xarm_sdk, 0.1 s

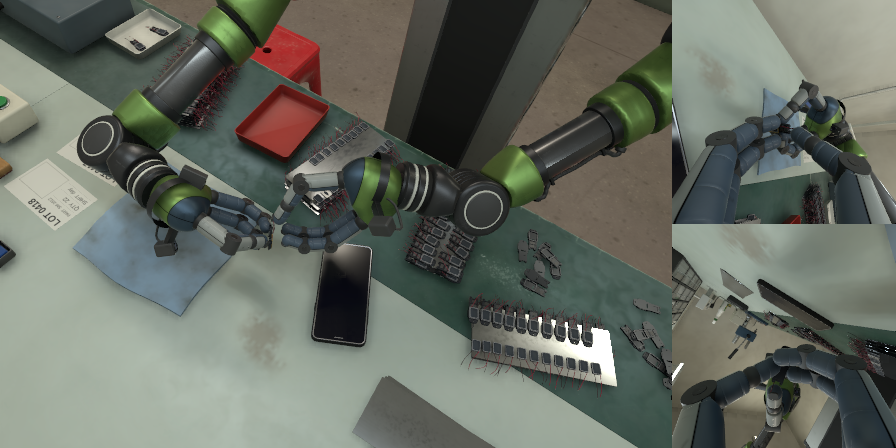R 404 -62 91, -34 88 -34, -66 -48 -57, 0, tips 0 -12 131, 12 -1 127, -12 10 131. L 383 -42 119, 69 -59 -42, -3 -60 80, 10, tips 0 16 144, 12 -13 147, -12 -10 146. Camera 637 151 621, -49 -25 -84, -56 82 9
right.set_servo_cartesian([403.6, -62.4, 90.7, -120.9, 48.0, -3.0])
right.set_gripper_position(0)
right.move_thumb(0.0, -12.0, 130.7)
right.move_index(11.5, -1.1, 127.1)
right.move_middle(-11.5, 9.6, 131.1)
left.set_servo_cartesian([383.4, -42.1, 119.1, 117.4, -25.4, 36.7])
left.set_gripper_position(69)
left.move_thumb(0.0, 16.1, 144.4)
left.move_index(11.5, -12.6, 146.9)
left.move_middle(-11.5, -9.8, 146.3)

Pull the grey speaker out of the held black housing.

right.set_servo_cartesian([403.0, -62.7, 90.5, -120.8, 47.9, -2.9])
right.move_thumb(0.0, 0.0, 122.7)
right.move_index(11.5, -1.0, 126.3)
right.move_middle(-11.5, -3.4, 123.1)
left.set_servo_cartesian([378.3, -36.5, 125.1, 117.3, -25.5, 36.7])
left.set_gripper_position(92)
left.move_thumb(0.0, 18.5, 144.3)
left.move_index(11.5, -12.5, 146.9)
left.move_middle(-11.5, -9.6, 146.3)
